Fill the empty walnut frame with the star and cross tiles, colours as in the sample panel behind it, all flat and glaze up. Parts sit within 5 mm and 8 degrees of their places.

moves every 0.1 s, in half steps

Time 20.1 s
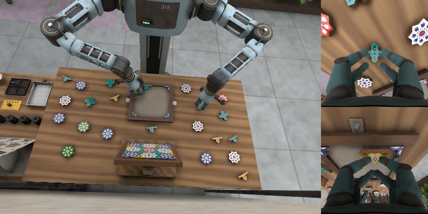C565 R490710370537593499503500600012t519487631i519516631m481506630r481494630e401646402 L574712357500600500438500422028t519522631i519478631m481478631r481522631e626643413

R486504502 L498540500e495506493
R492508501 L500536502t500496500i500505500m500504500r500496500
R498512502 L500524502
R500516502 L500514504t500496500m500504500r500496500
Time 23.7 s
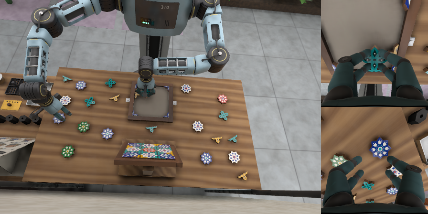C565 R395707334503600503420501560053t519465631i519535631m481534631r481466631e394641409 L498710370501600500400501502012t519515630i519486631m481486630r481515630e573648380

R448508482493484507500 L500506502
R469510490495490505500 L502504502500500502500
R485510496
R498510498
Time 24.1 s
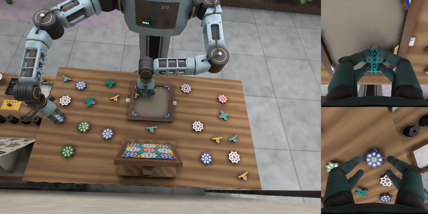C565 R389709332501600500417501555053t519465631i519535631m481534631r481466631e395642408 L498711370500600500400500502012t519515630i519486631m481486630r481515630e573649380

R502506502
hold
R502500504
hold
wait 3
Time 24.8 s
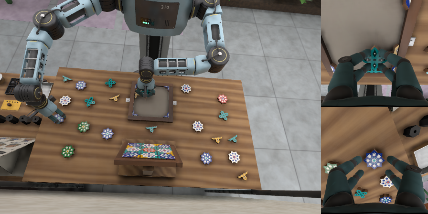C565 R389710332500600500417500555053t519465631i519535631m481534631r481466631e395642408 L498711370500600500400500502012t519515630i519486631m481486630r481515630e573649380

hold
R504496502 L504500504
hold
hold
L502498502
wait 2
R502516504 L502502502
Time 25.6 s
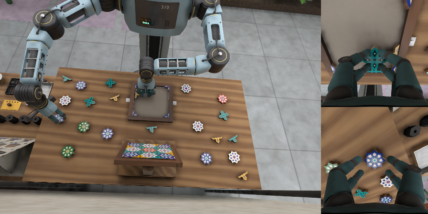C565 R390710332500600500417500555053t519465631i519535631m481534631r481466631e395642408 L498711370500600500400500502012t519515630i519486631m481486630r481515630e574649380

R502532504 L504506500
R502540502 L504512500
R502534502 L502516500
R502522502 L502518502
